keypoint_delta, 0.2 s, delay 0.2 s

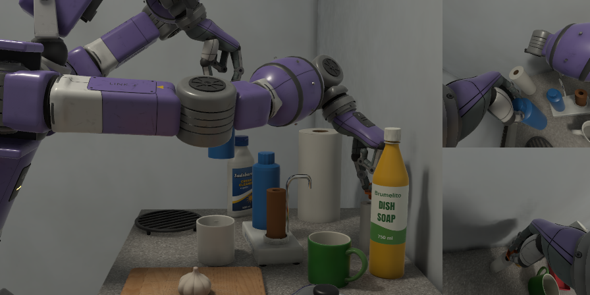R 279 237 977, 1 100 0, 78 0 -63, 2, tips 15 38 124, 25 55 126, 7 53 125, -10 43 56. L 1 60 1098, -1 100 0, -88 -1 -48, 24, tips 15 -26 124, 24 -66 126, 6 -65 125, -10 -43 55. Base. Camera 371, 0 17 99, 100 1 0

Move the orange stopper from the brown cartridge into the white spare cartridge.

R499525500502501498495501504t501513496i497491497m500494497r500500500 L500499500512501508486500493t503477493i497515495m500508497r500501501
